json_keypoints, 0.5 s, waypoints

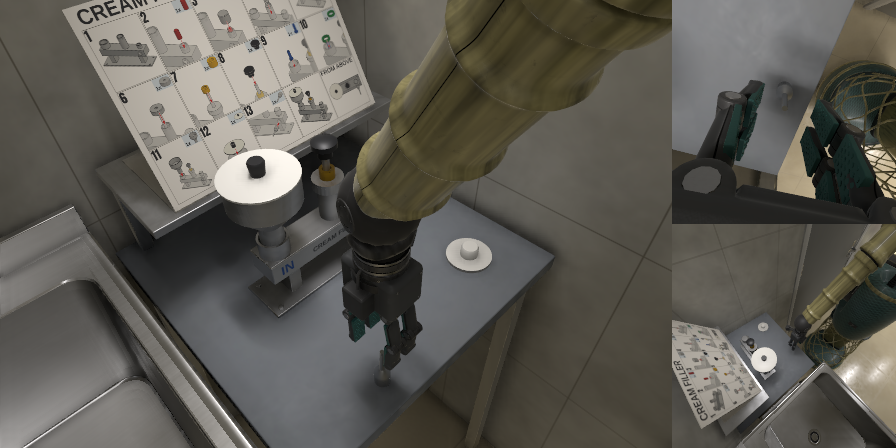R 568 -203 112, 0 0 -100, -100 8 0, 49. Camera 341 87 666, 51 -51 -69, -75 -66 -7
{"arm": {"points": [568.1, -203.2, 232.2, 602.2, -205.4, 112.1, 533.4, -200.1, 112.3]}}

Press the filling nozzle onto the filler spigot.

{"arm": {"points": [566.2, -202.0, 215.2, 600.1, -204.4, 95.0, 531.4, -198.6, 95.3]}}
